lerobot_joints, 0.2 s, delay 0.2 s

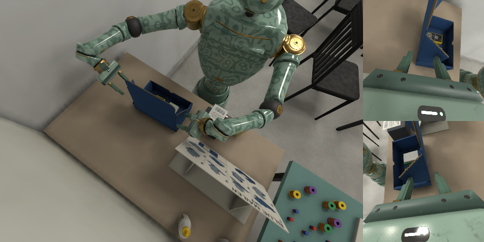R joints 68 64 -40 67 159 -122 -34, 516 -415 194, 9 73 -68, 99 -14 -2, 53. L joints 84 6 -59 62 126 -90 -22, 562 -94 195, -12 -74 -66, -99 14 2, 53. Torso joints 298. Base. Camera 828 -41 897, -35 -8 -93, -38 92 7
{"right_j1.pos": 68.5, "right_j2.pos": 63.9, "right_j3.pos": -39.8, "right_j4.pos": 67.2, "right_j5.pos": 159.1, "right_j6.pos": -122.3, "right_j7.pos": -34.2, "right_grip.pos": 49, "left_j1.pos": 83.6, "left_j2.pos": 6.1, "left_j3.pos": -59.5, "left_j4.pos": 62.3, "left_j5.pos": 125.9, "left_j6.pos": -89.9, "left_j7.pos": -22.4, "left_grip.pos": 49, "t1.pos": 298.1, "forward.pos": 0.0, "left.pos": 0.0, "turn_left.pos": 0.0}

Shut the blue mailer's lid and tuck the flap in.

{"right_j1.pos": 66.7, "right_j2.pos": 62.9, "right_j3.pos": -39.1, "right_j4.pos": 73.7, "right_j5.pos": 155.3, "right_j6.pos": -115.9, "right_j7.pos": -32.4, "right_grip.pos": 41, "left_j1.pos": 84.5, "left_j2.pos": 0.6, "left_j3.pos": -60.2, "left_j4.pos": 58.3, "left_j5.pos": 123.4, "left_j6.pos": -87.9, "left_j7.pos": -22.2, "left_grip.pos": 41, "t1.pos": 298.1, "forward.pos": 0.1, "left.pos": 0.0, "turn_left.pos": 0.0}
